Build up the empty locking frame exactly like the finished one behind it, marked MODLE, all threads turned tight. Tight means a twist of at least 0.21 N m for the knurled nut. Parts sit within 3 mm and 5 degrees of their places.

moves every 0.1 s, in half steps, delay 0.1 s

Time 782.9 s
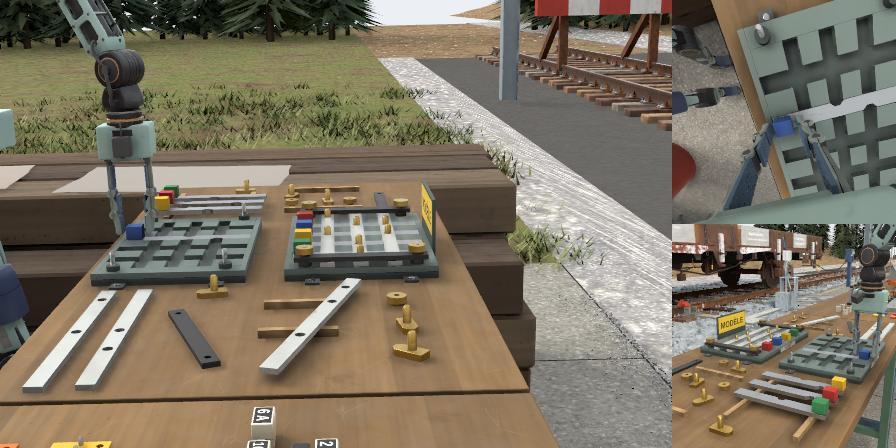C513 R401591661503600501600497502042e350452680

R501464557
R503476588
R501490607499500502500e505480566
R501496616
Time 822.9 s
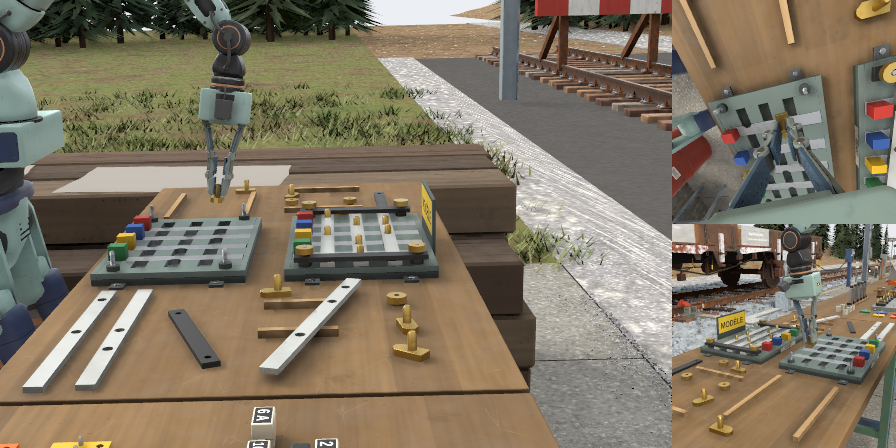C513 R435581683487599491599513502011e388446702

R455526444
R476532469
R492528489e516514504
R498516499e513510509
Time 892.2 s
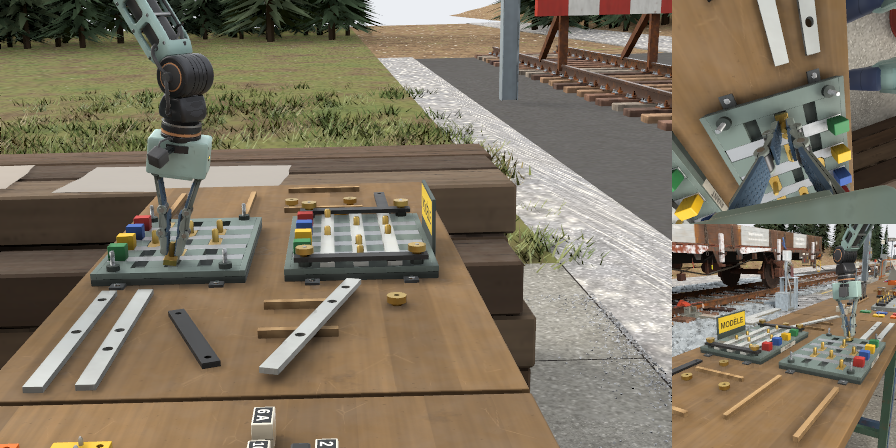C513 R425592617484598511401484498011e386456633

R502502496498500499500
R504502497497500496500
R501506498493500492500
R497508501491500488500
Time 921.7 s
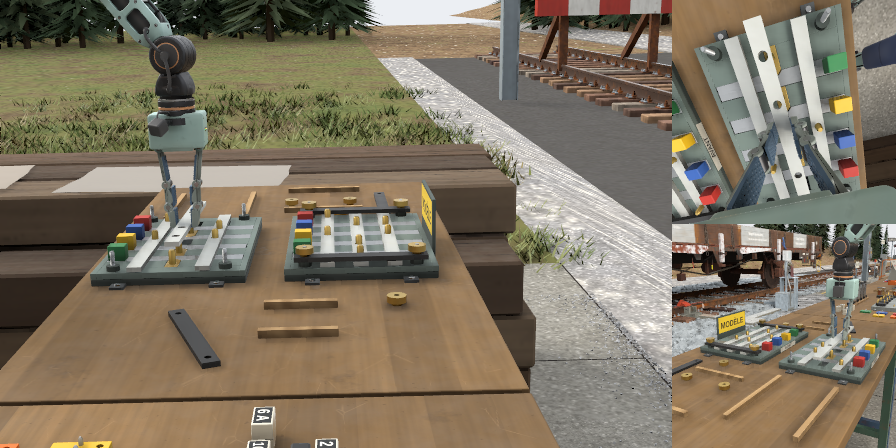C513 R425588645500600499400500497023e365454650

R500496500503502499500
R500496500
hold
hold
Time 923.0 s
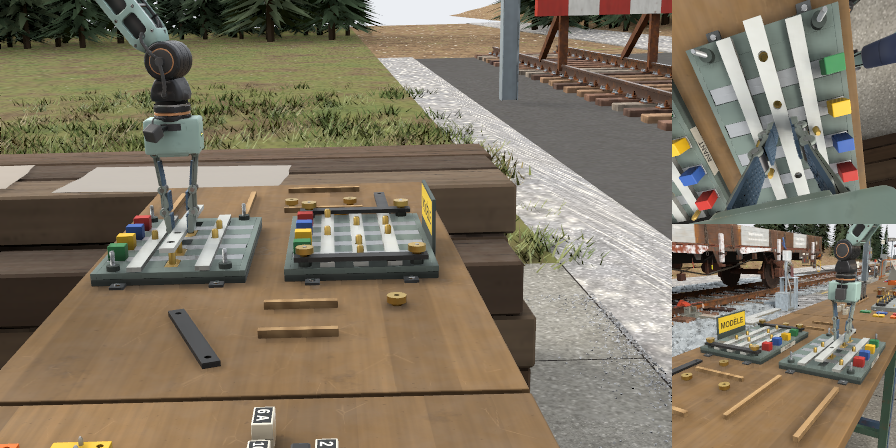C513 R423590644500600500400500498023e365454649

R500506500
R500506500
R500506500
R500506500
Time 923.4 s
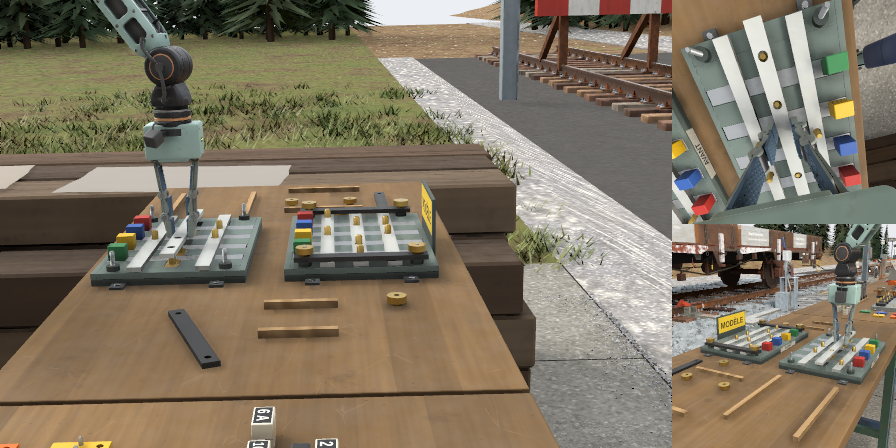C513 R423592644500600500400500498023e366455650

R500508500
R500508500
R500506500
R500506500
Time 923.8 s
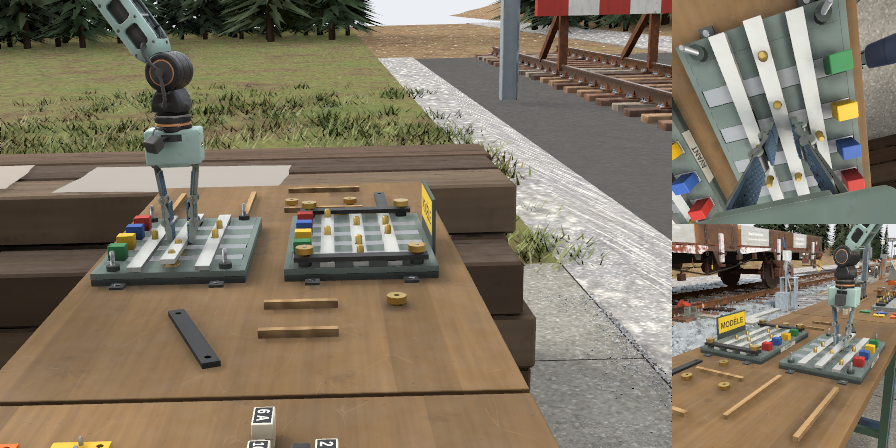C513 R423594644500600500400500498023e368456650

R498508499
R498506499
hold
R500500500
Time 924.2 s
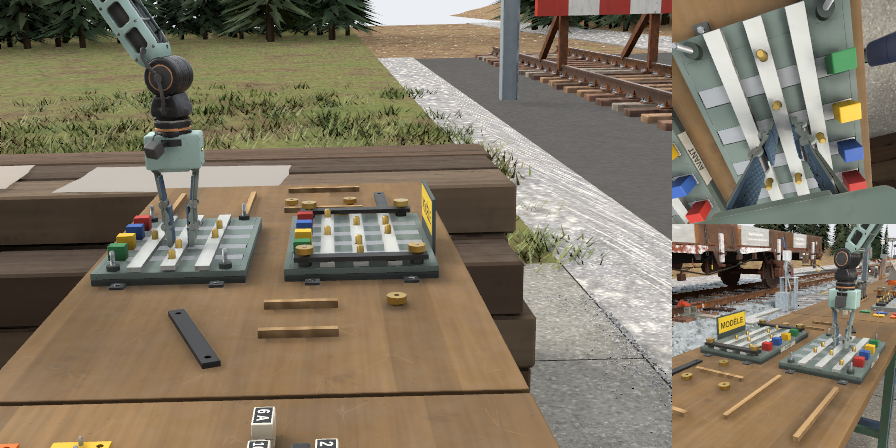C513 R423596644500600502400500498023e370457649

hold
hold
R498502499496500498510
hold
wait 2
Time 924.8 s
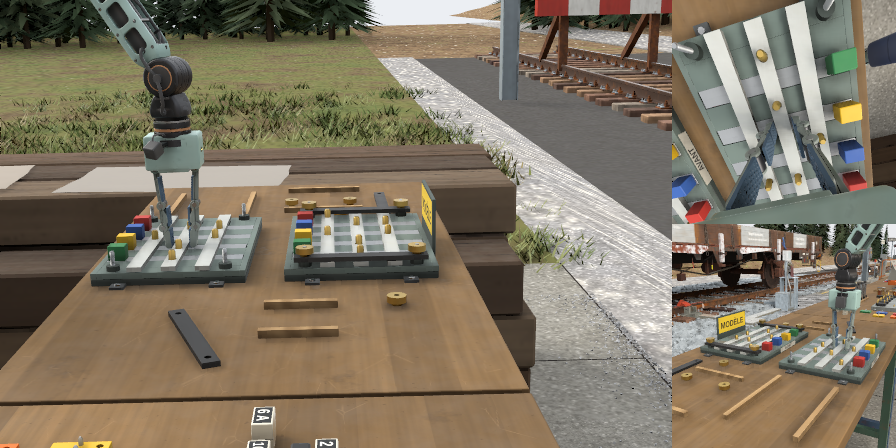C513 R423596644501600501400501498034e369457650

R500494500
R500476500
R502458492500500500508
R505450469
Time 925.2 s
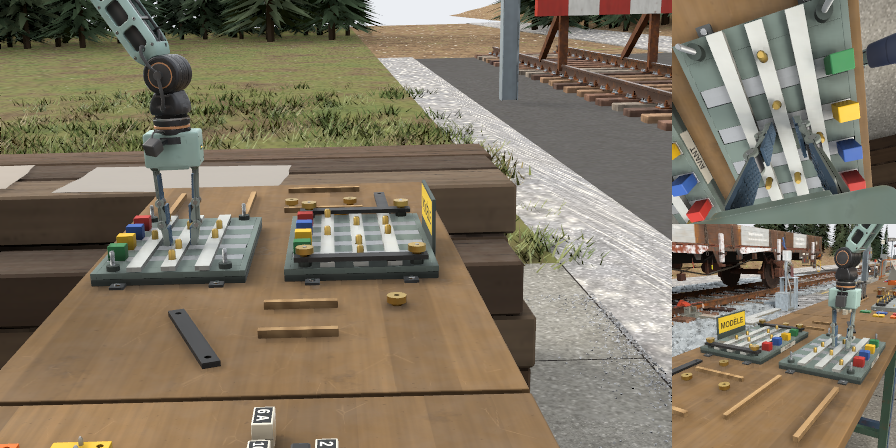C513 R423594644501600500400501498034e368456650

R512454440499496502500
R516470407499492502500
R521486382499490502500
R522496371499488502500e549490442
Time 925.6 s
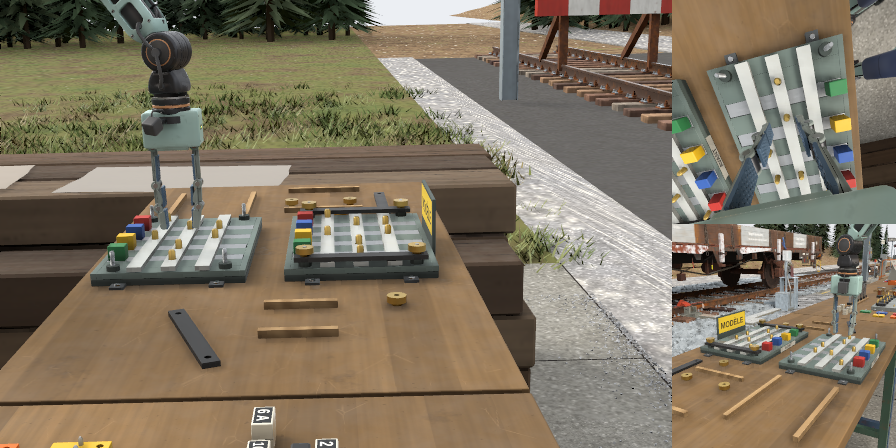C513 R426585632501600500400501495042e368449642

R525500370500486500500e552496442
R523500374500484500500
R523500374499484502500
R523500369497484501500
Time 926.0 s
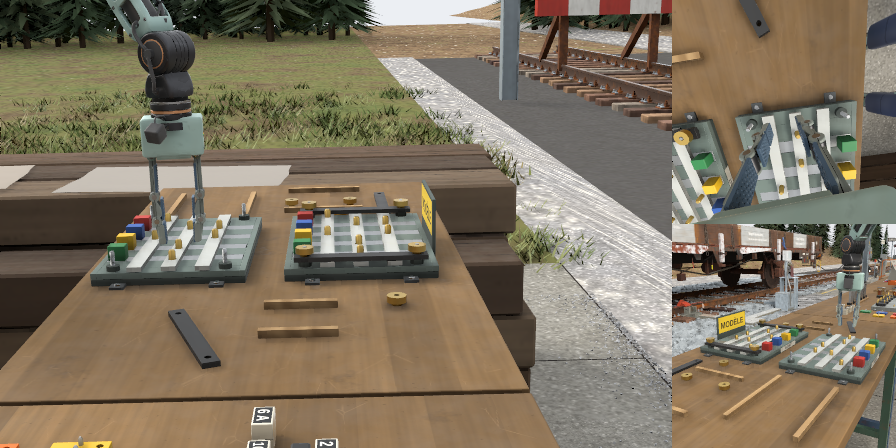C513 R431584605500600501401500485042e379447628

R523502374497484501500
R522500375498484499500
R522500375498484499500
R522502375500486500500e541524436
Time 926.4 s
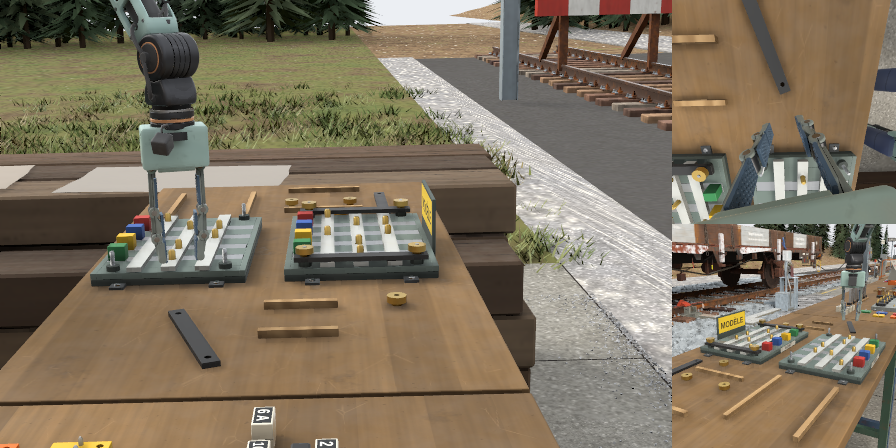C513 R436584577500600500404500473042e389449613

R521508384499488502500e539530439
R517518405498492499500e535530444
R513526430498496499500e529528454
R507528461498498499500e521524473
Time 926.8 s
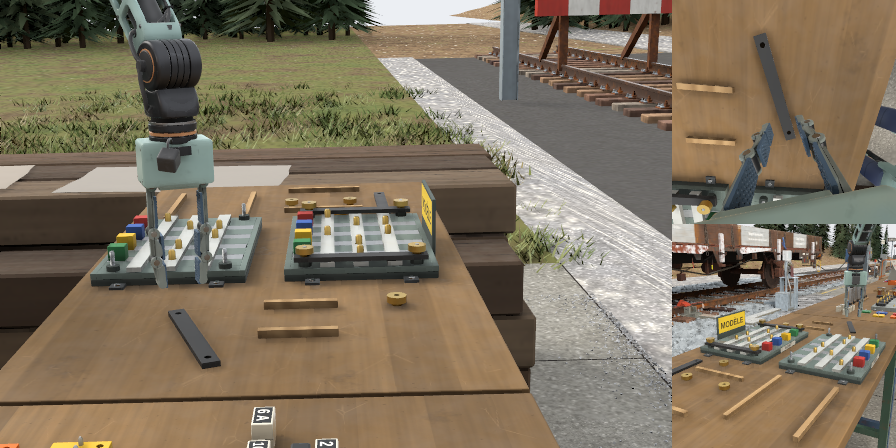C513 R441586552500600501407500464042e398456598

R503524481
R500514496
hold
hold
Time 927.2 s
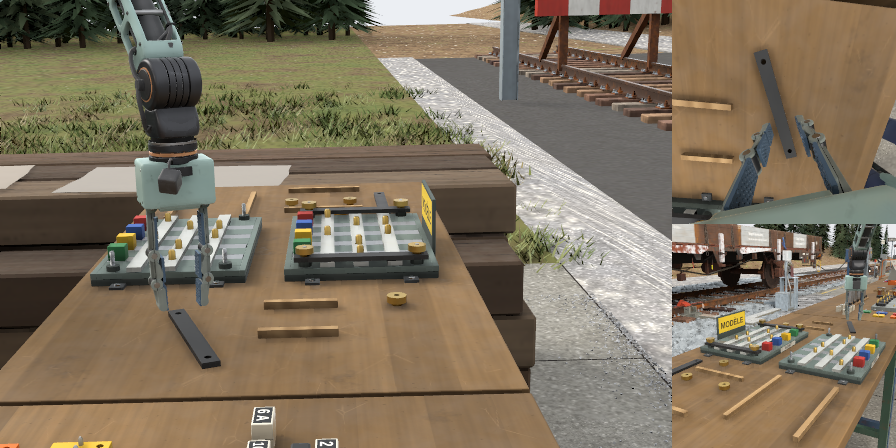C513 R442591547500600500407500464042e402460594

hold
hold
R500486500
R500472500
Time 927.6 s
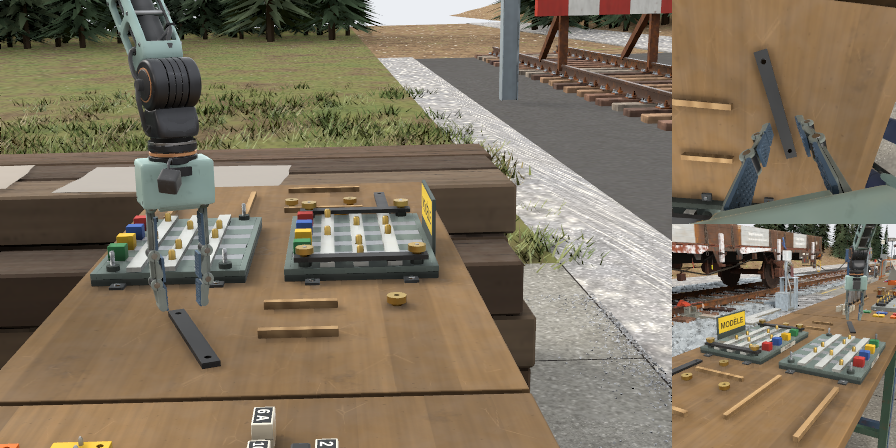C513 R442591547500600500407500464042e401459594

R502466496
R505472491
R516484475
R523498462
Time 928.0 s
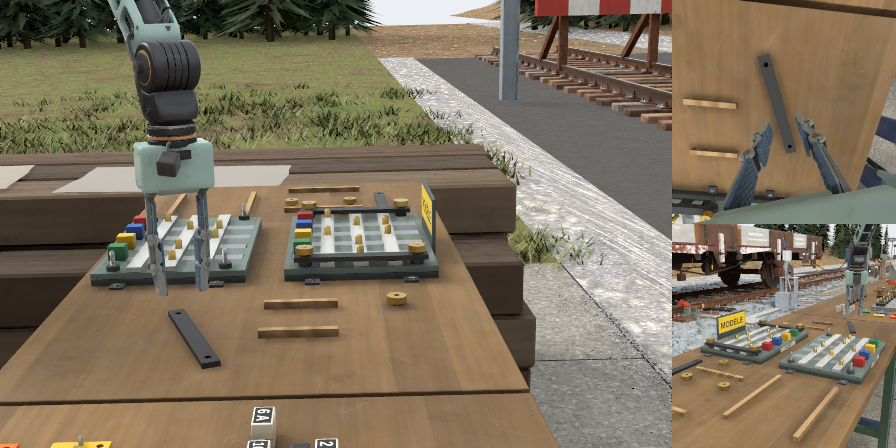C513 R442585546500600500407500464042e399456595

R523518462502500501500
R517532473
R509534484
R503524495
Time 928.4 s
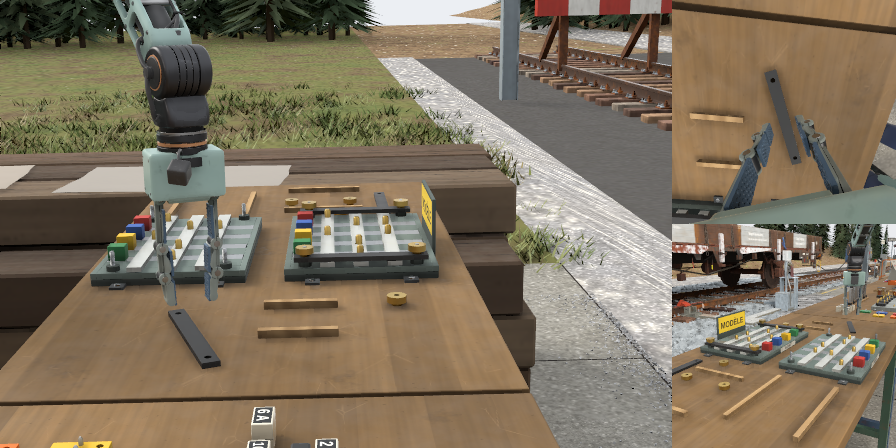C513 R447588538499600501407500464042e403462589

R500512500
hold
hold
hold
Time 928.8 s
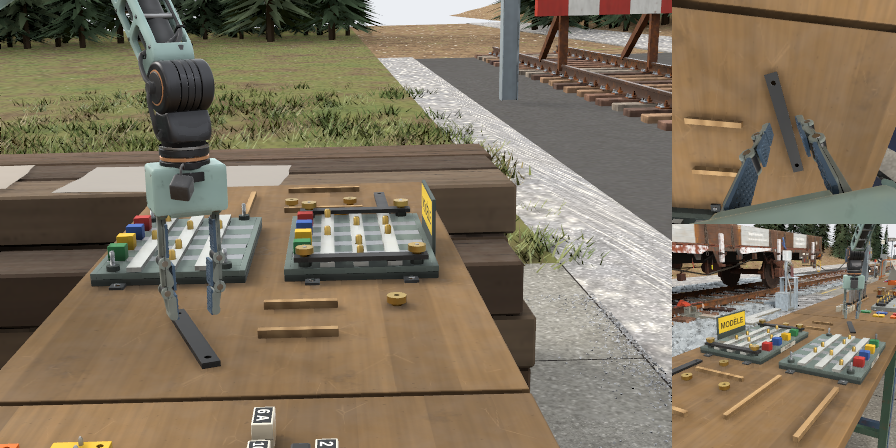C513 R447591538500600501407500464042e405464588

hold
R500516500
R500532500
R502542501
R502540501498498499500
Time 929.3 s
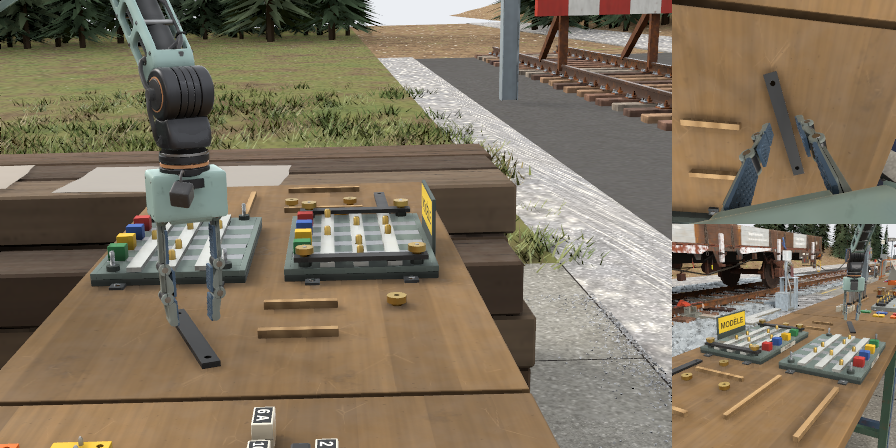C513 R447594538500600501407500464042e406466588

R500530500
R498520499
R500508500
hold
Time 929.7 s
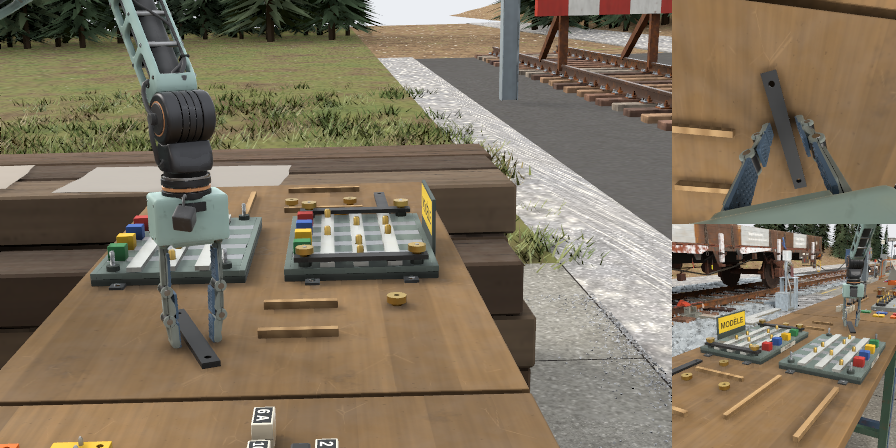C513 R447601538500600500407500463042e408470586

R500500500500500500472
hold
R500500500
hold
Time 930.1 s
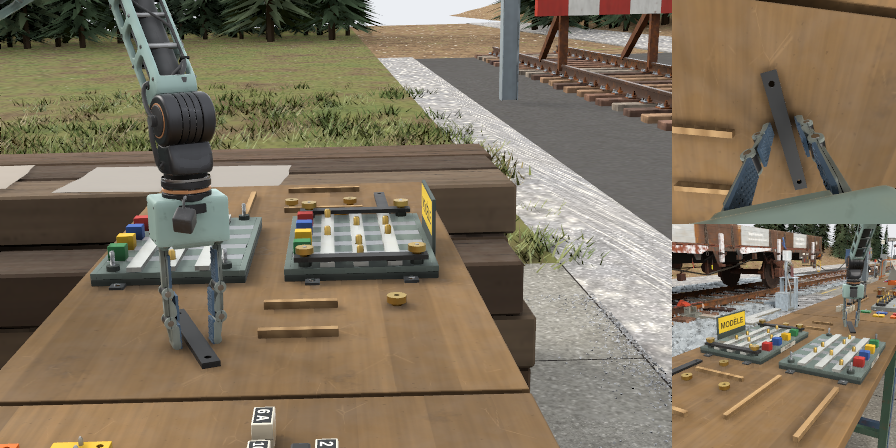C513 R447602538500600500407500463036e408470586

hold
hold
hold
hold
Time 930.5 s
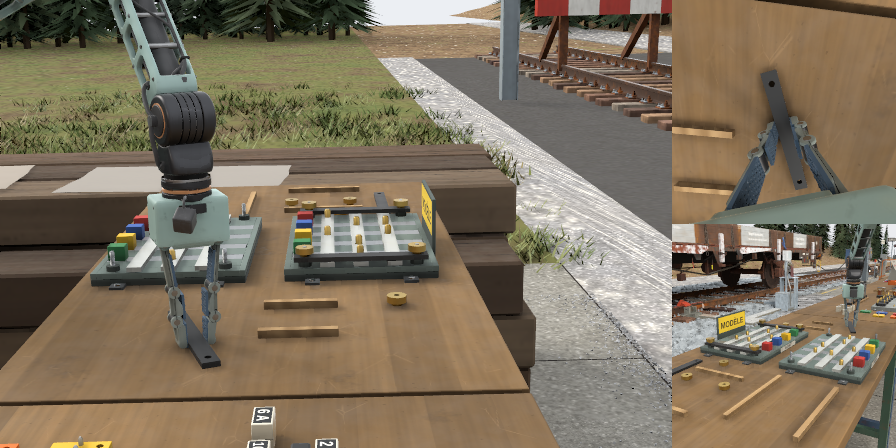C513 R447602538500600500407500463023e408470586

R500482500
R499462502
R500438509
R496426520500494500500e474456531
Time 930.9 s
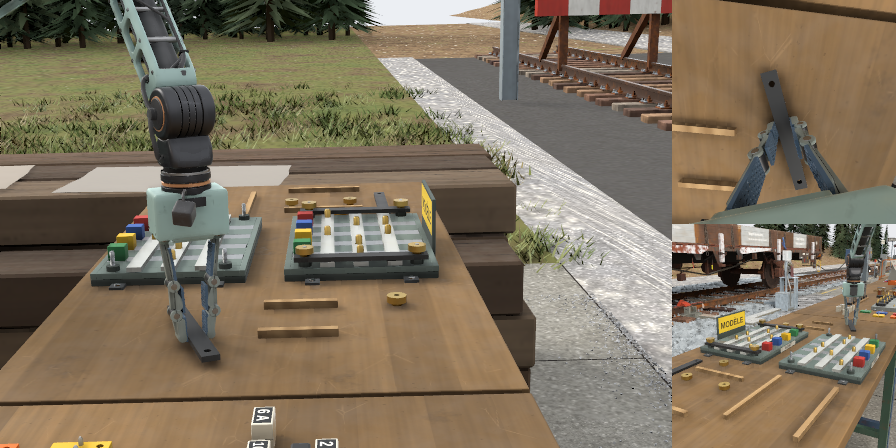C513 R447598538500600500407500463023e407467587

R488438552500482500500
R482458588502468501500
R476480608501454503500
R476494612501444503500
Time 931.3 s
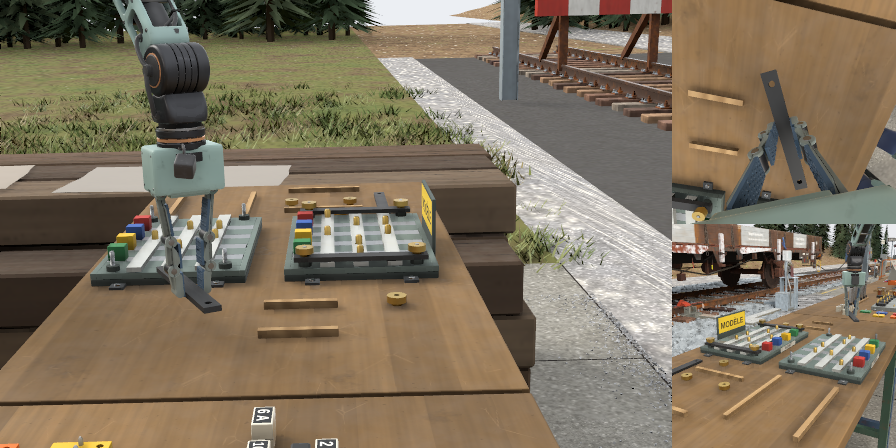C513 R445586549501600500413501451023e399456595

R476500612502438501500
R475498614502436501500
R473498613501434503500
R473498613501436503500
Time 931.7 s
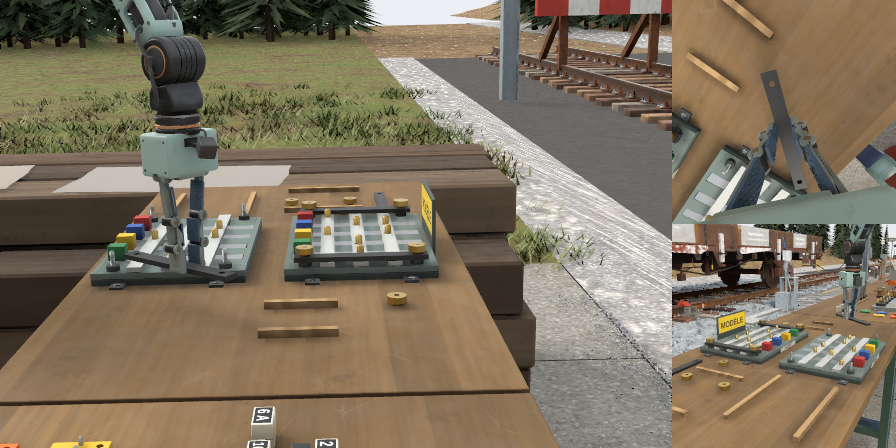C513 R439585574501600499444500417023e391448604

R475500614504440502500
R476498608502448501500
R480498592502458501500
R482500576502470501500
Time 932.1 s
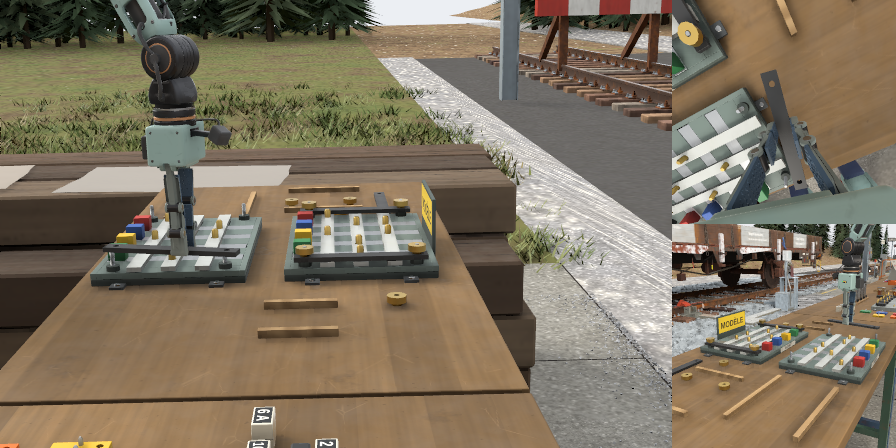C513 R434585597501600500486500401023e384444611

R490502549502484501500e489502524
R495502527502492501500e497504519
R499502511e501502507
R501500503e500502500
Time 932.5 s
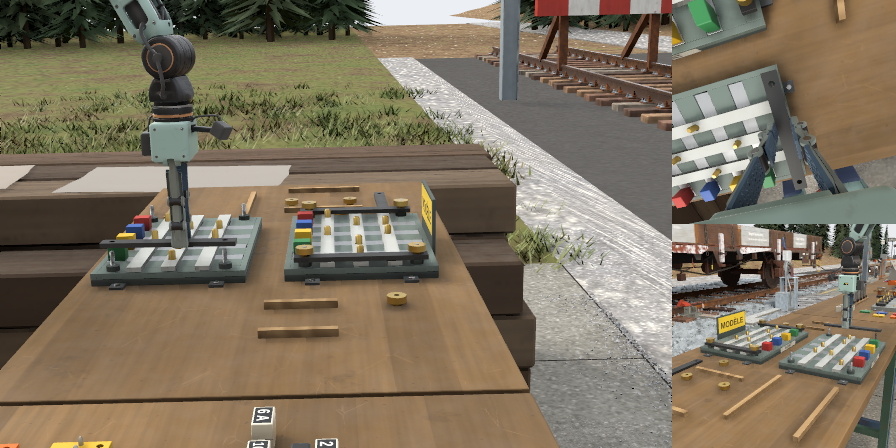C513 R431586609500600500501500400023e381444617

Re501500498
hold
hold
R496500498499500502500
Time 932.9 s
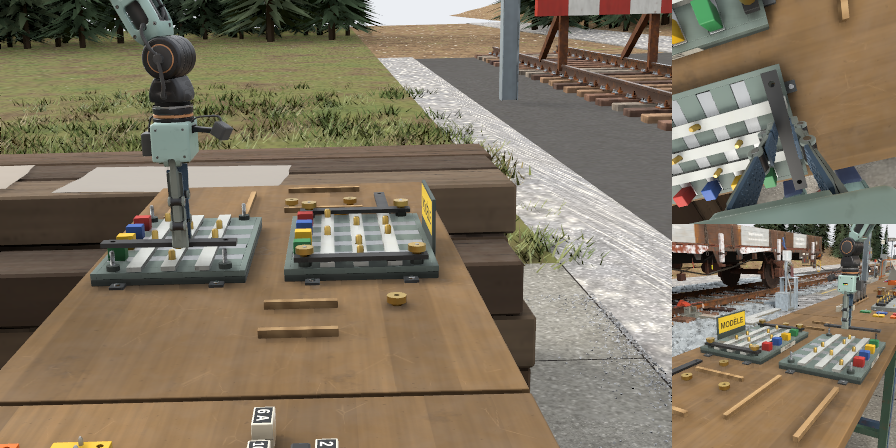C513 R431586610500600501501501400023e381444617

R494502499
R496506500
R497508501
R500508500
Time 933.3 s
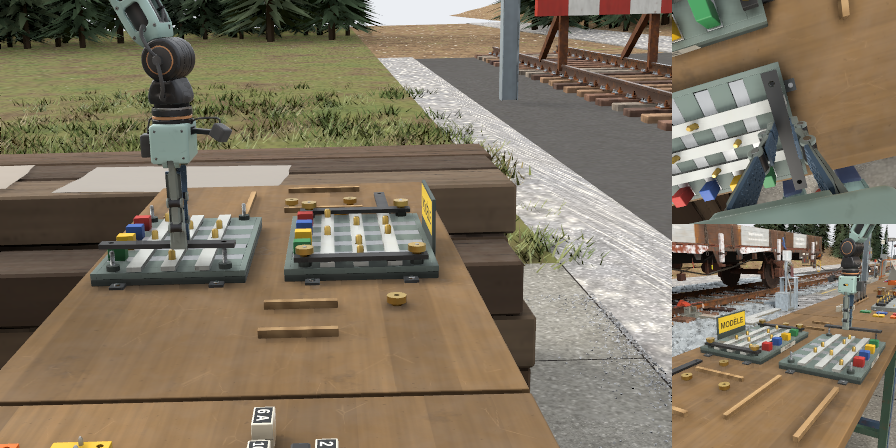C513 R430587610500600500501500400023e382444617

R500508500
R500508500
R500508500
R500508500
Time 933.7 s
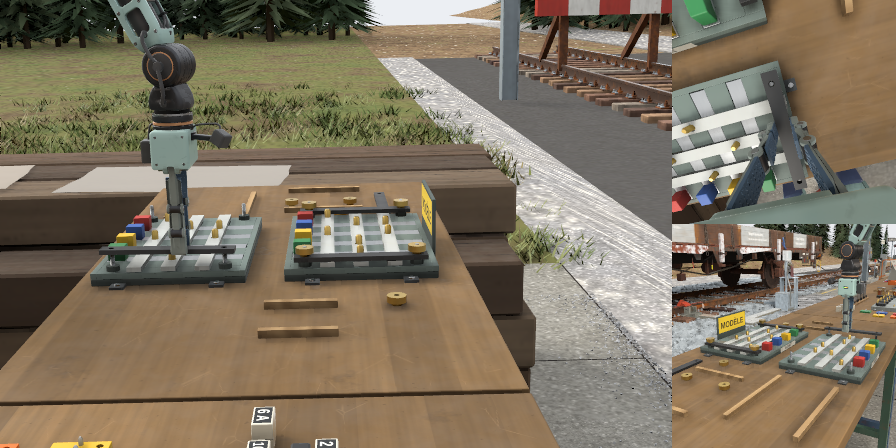C513 R430589610500600500501500400023e383445617

R500510500
R500510500
R500508500
R498508499500498500500
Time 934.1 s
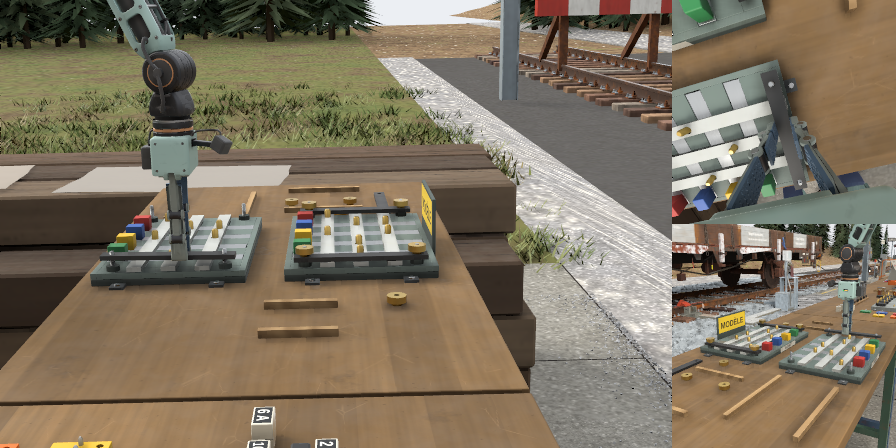C513 R430592610500600500501500400023e385447617

R498508499
hold
hold
hold
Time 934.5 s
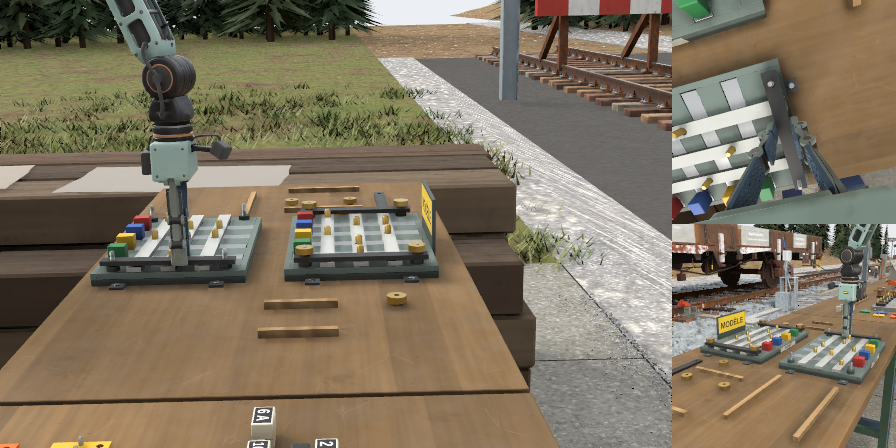C513 R430593610500600500502500400023e386448617

R500500500500500500510
hold
hold
hold
R500494500
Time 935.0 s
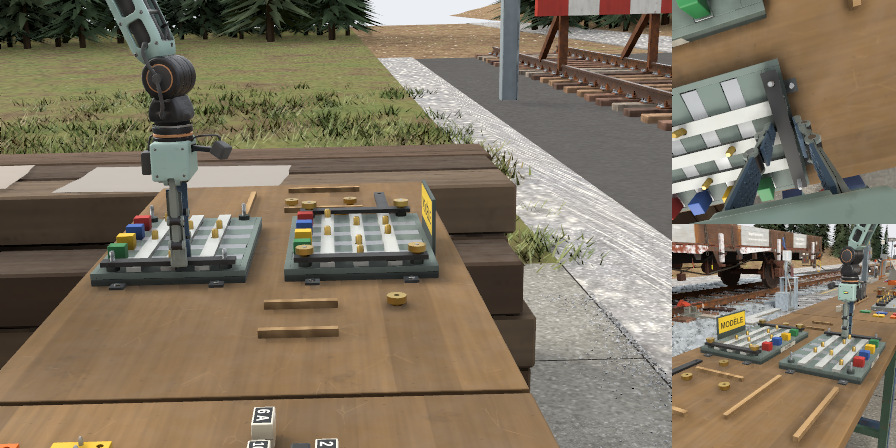C513 R430593610500600500502500400034e386448617

R500482500
R500470500
R500462500
R500466500
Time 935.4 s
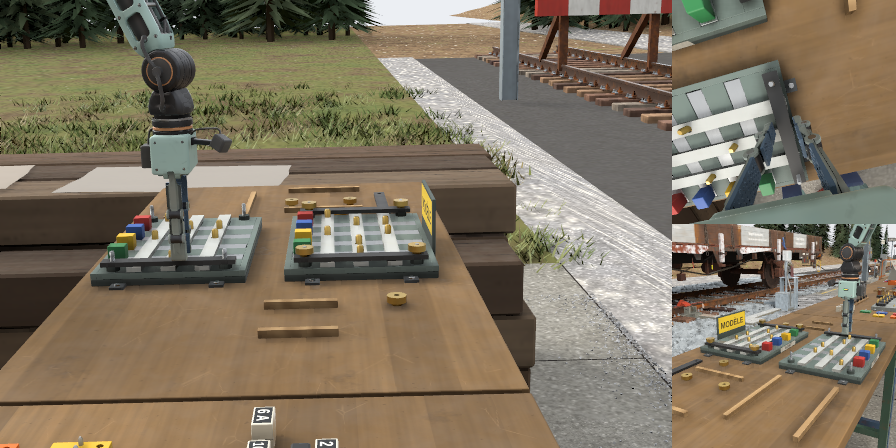C513 R430590610500600500502500400034e384446617

R500474500
R500486500
R500494500
hold
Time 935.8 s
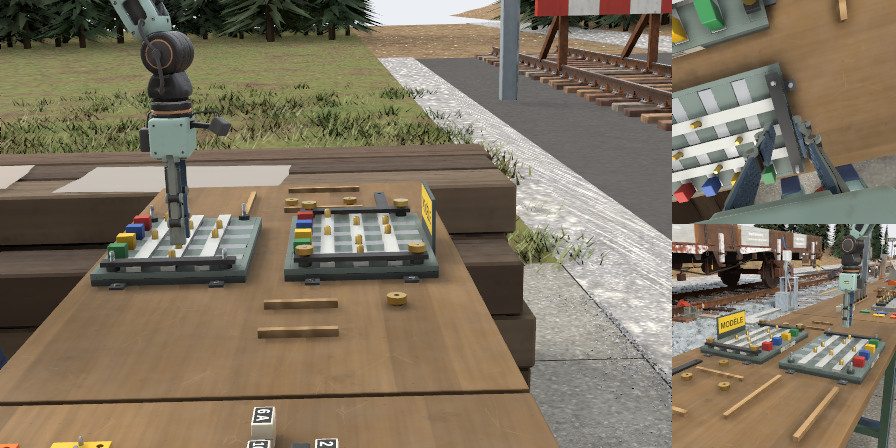C513 R430584610500600500502500400034e380443616

hold
B504502500
B515508500
B529516500
B539523500
